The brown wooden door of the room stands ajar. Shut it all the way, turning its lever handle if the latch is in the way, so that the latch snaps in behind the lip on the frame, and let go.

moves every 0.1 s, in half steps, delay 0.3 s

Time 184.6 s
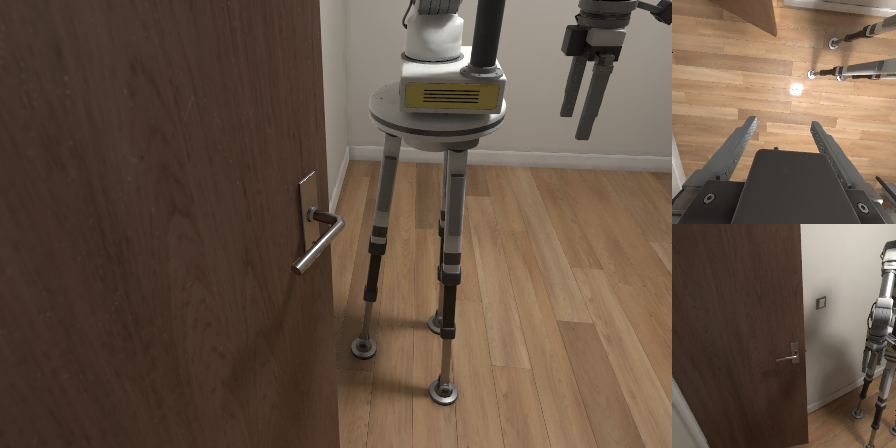C535 R590574420500600500515500599080e558465485

hold
R490502496503496503500
R475506491508488510500
R456512484513480516500
R446514479516476522500
R441514477516474524500
R441514477516472524500e496536460
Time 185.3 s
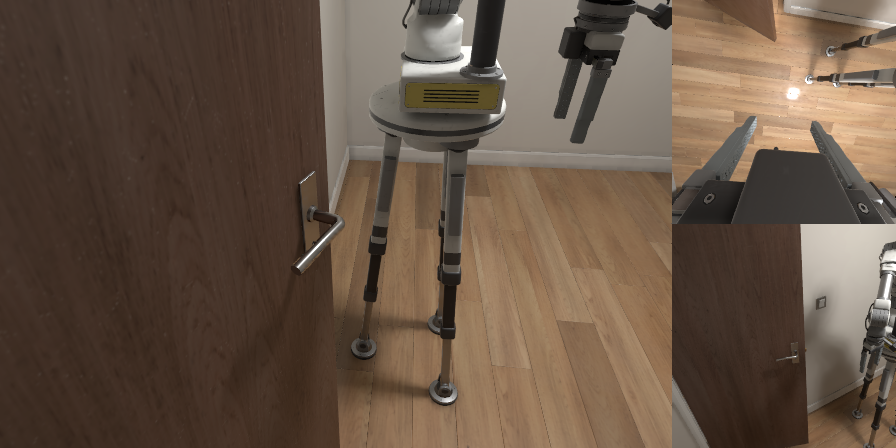C535 R585575418494600505507495600080e558468482

R439514478516472522500
R438514476516474522500
R440514475516474524500
R440514475516472524500
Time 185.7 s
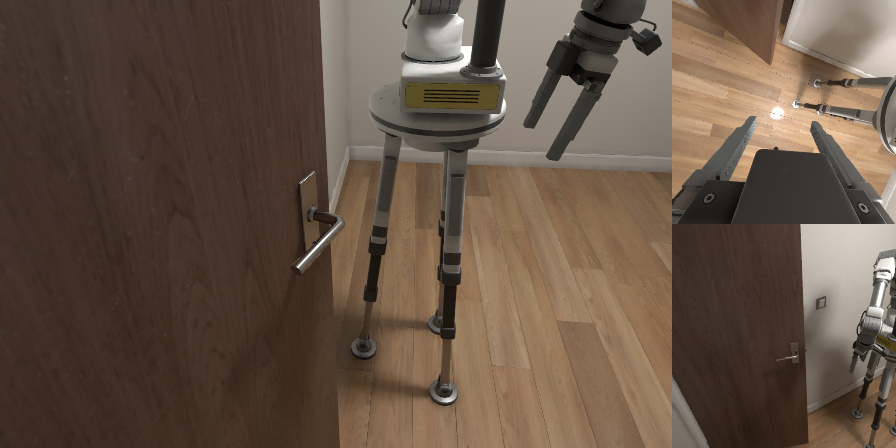C535 R573578413476596514489483598080e558476473

R437514474516472524500e499540466
R439514473517472521500
R440514471517474521500
R443512472516474524500e502542473
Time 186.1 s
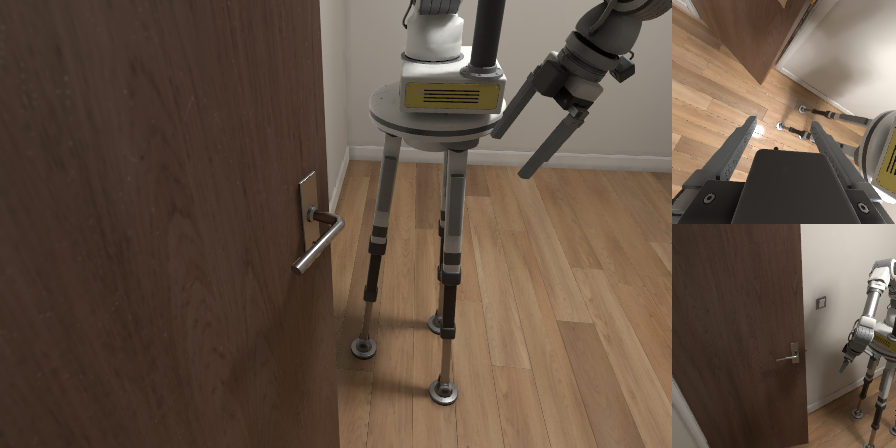C535 R558581407455587519472466590080e559484466

R443512472516472524500
R439512469516472524500
R441512468518474523500e503542477
R446510468518474523500e500542478
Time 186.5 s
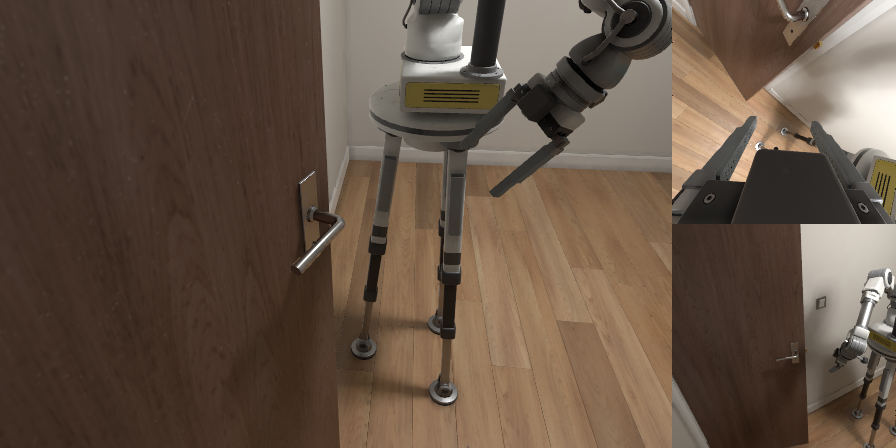C535 R548584402440578519463453580080e559493460

R443510467518474523500
R444508465516474524500
R445508462516472524500e499540483
R445508462518472523500
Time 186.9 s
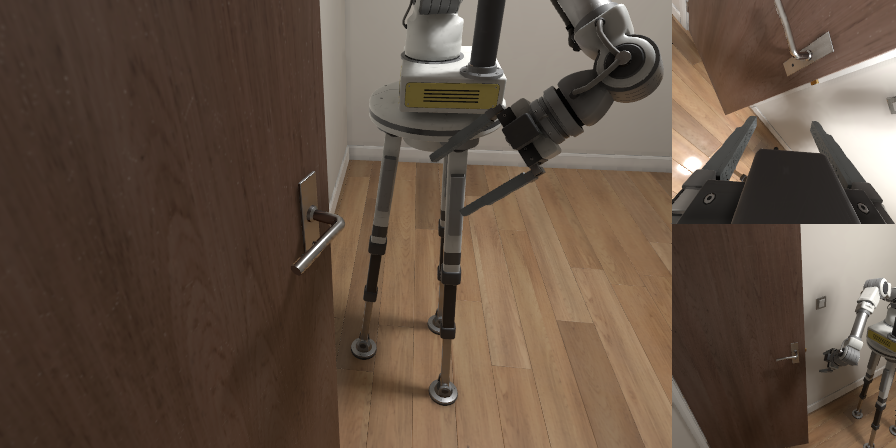C535 R534586394424563515458434563080e559502455

R445508462518474523500
R449506461516474524500
R449506461516474524500
R449506461518474523500
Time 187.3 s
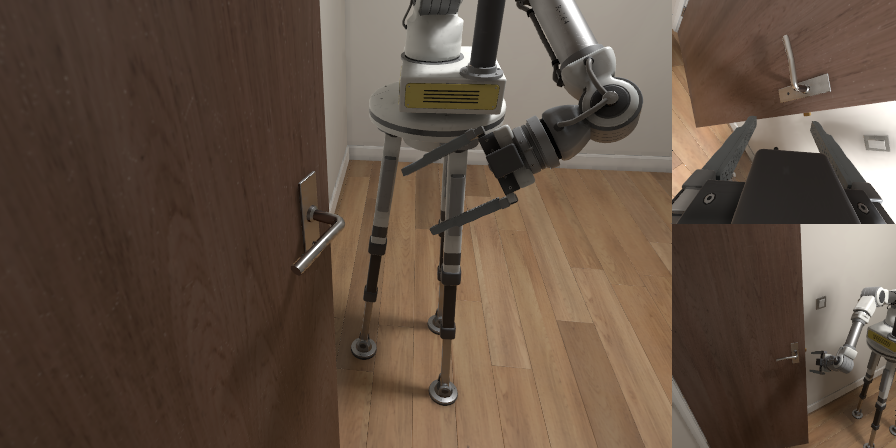C535 R524587387413550508459422547080e559510452

R464506470513480516500
R483502485506490508500
R497500497
hold
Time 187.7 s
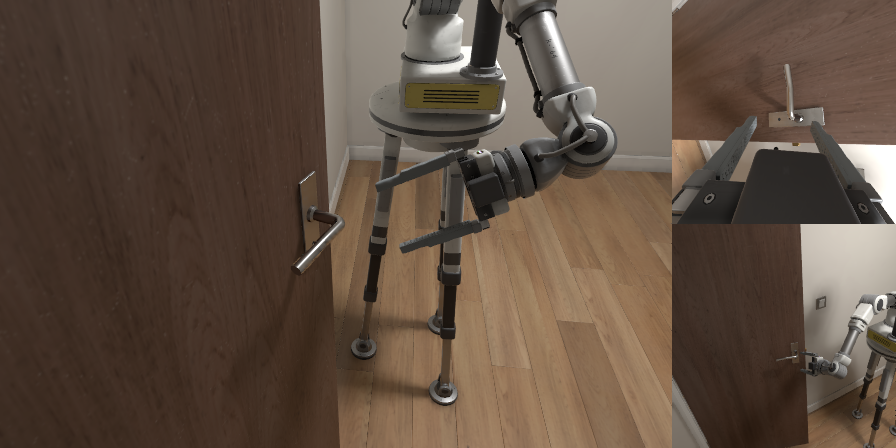C535 R514589379406535496466411530080e560517450

R500500500500500500492
R484502492502496504500
R457506479505492507487
R432512468511488511500
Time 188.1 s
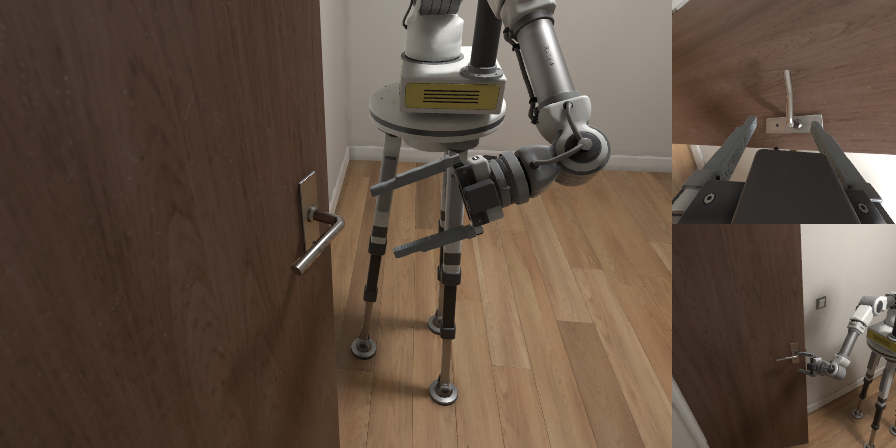C535 R513589379406534496466411530072e560517450

R417514461512484514487
R412514461513482516500
R409514464512482514500
R419514473509486511500
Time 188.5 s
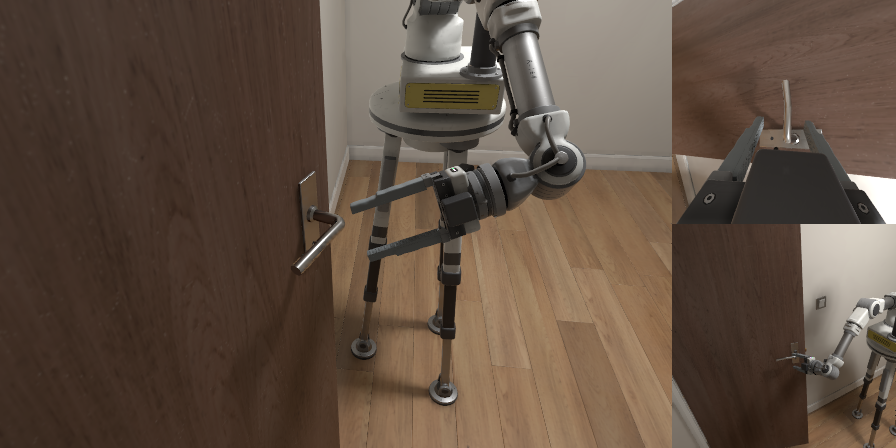C535 R501591373404528491471407522047e556524448

R438512482505490507500
R465506489
R483502496
hold
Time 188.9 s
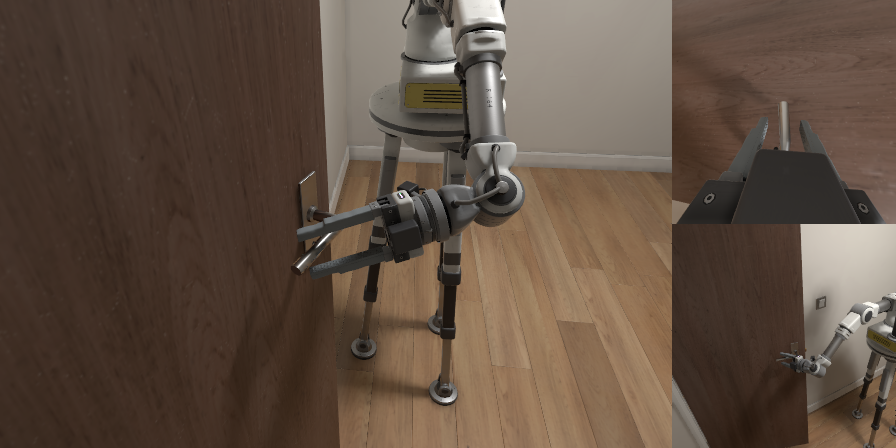C535 R485594367404521483477404513047e550531447

R500500500500500500460
R500500500500500500460
R500500500500500500460
R502500499500500500469
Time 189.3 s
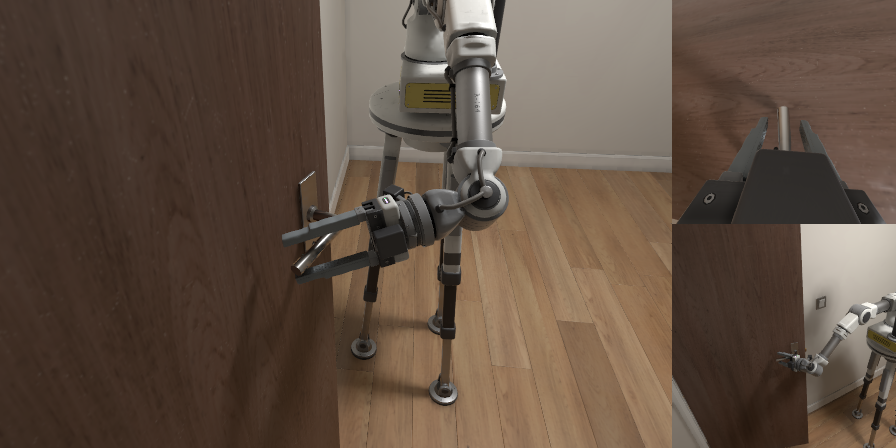C535 R483594366404521482477403512045e549532447

R502500499
hold
R498500501497500503500
hold
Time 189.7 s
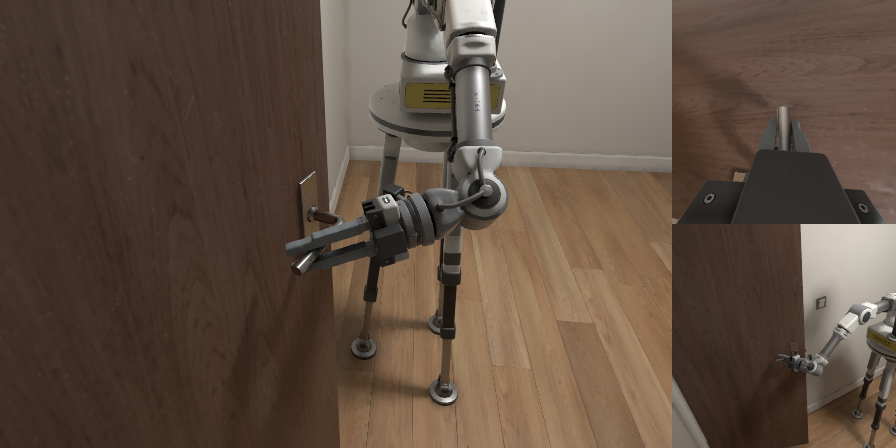C535 R483594366404522482476404511018e549531447

hold
hold
R497512503507500497500
R494524507521500489500
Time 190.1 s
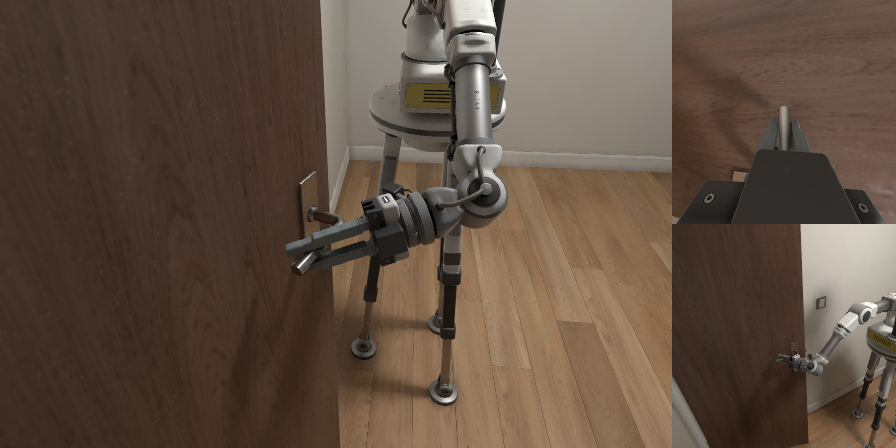C535 R483594366404522482476403510018e549531448

R483536516529500486500
R471542525532500484500
R455540538533498486500
R439540547534498488500e449488513
R424538556536496492500e442488516
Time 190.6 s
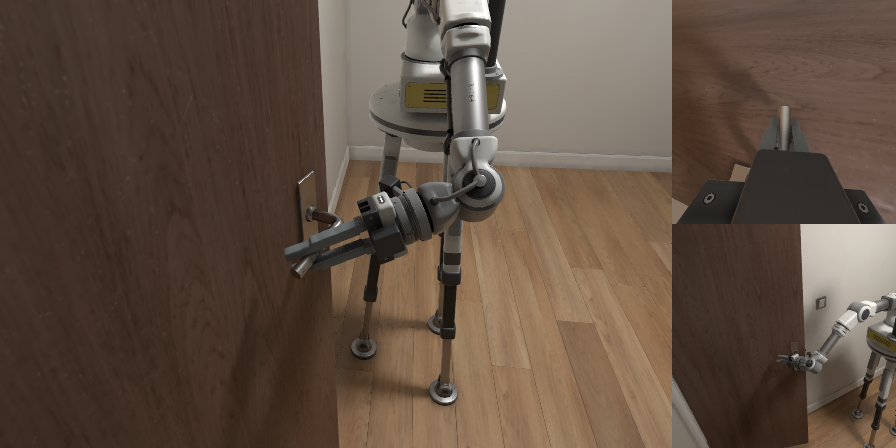C535 R481597368407533485467406494016e544528448

R412536560534494492500
R407536563534492494500
R402534562535492496500
R405530557532492500500
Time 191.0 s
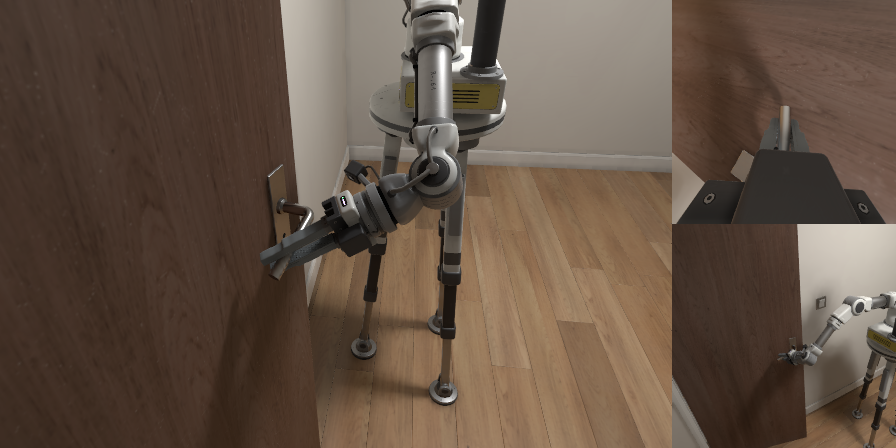C535 R467604378412547491459416466016e533522451

R412526550527492502500
R427520537516494502500
R439514525506494504500
R451510518500496506500
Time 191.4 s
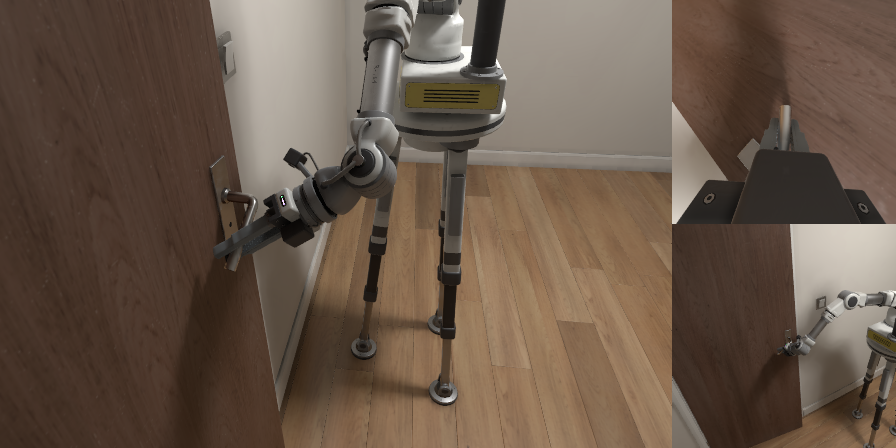C535 R449607388414551495460426446016e521522455

R461510516500498504500
R470510512500498504500
R476510510
R482510510
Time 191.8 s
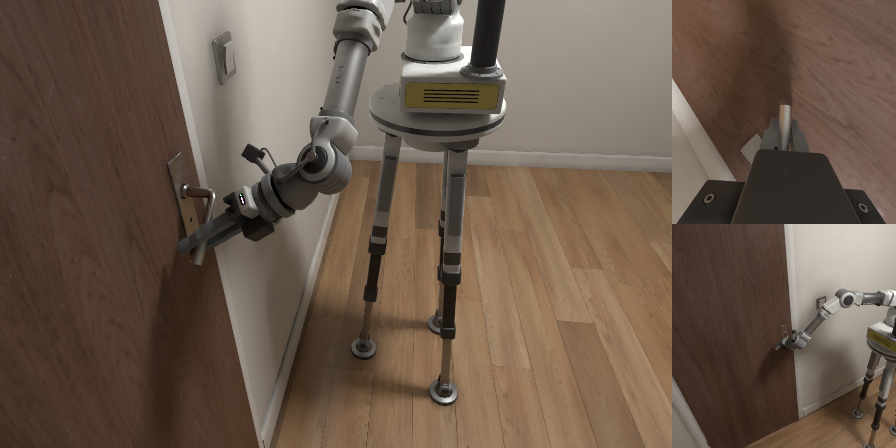C535 R437608392414550494463429440016e517522458

R484510509499500503500
hold
R492510508499500503500
hold
